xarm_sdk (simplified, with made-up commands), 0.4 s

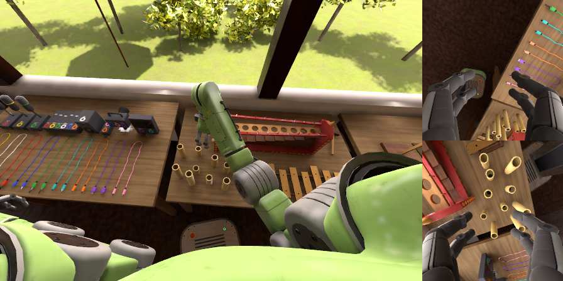R 498 -62 338, -1 0 -100, -83 56 0, 70, tips 18 -43 147, 18 43 147, -18 43 147, -18 -43 147. L 265 602 384, -1 0 -100, 99 15 -1, 64, tips 18 40 147, 18 -39 146, -18 -39 146, -18 40 146. Base. Head -10 57. Camera 111 -8 929, 53 -10 -84, -17 -98 0
right.set_servo_cartesian([498.3, -62.4, 338.3, 179.8, -0.4, -124.0])
right.set_gripper_position(470)
right.move_thumb(18.4, -43.2, 146.8)
right.move_index(18.4, 42.6, 146.8)
right.move_middle(-18.4, 42.6, 146.8)
right.move_ring(-18.4, -42.6, 146.8)
left.set_servo_cartesian([265.2, 601.8, 384.1, -179.7, -0.1, 98.4])
left.set_gripper_position(431)
left.move_thumb(18.4, 40.5, 146.6)
left.move_index(18.4, -39.5, 146.5)
left.move_middle(-18.4, -39.5, 146.5)
left.move_ring(-18.4, 39.6, 146.5)
base.move(0.0, 0.0, 0.0)
head.move(-10.1, 57.1)

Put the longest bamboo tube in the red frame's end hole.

right.set_servo_cartesian([492.7, -63.7, 341.1, 180.1, -0.2, -124.0])
right.set_gripper_position(472)
right.move_thumb(18.4, -43.4, 146.9)
right.move_index(18.4, 42.9, 146.8)
right.move_middle(-18.4, 42.9, 146.8)
right.move_ring(-18.4, -42.9, 146.8)
left.set_servo_cartesian([259.2, 600.7, 386.4, -180.0, -0.1, 98.4])
left.set_gripper_position(432)
left.move_thumb(18.4, 40.9, 146.8)
left.move_index(18.4, -39.5, 146.9)
left.move_middle(-18.4, -39.5, 146.9)
left.move_ring(-18.4, 39.6, 146.9)
base.move(33.8, 21.8, 4.0)
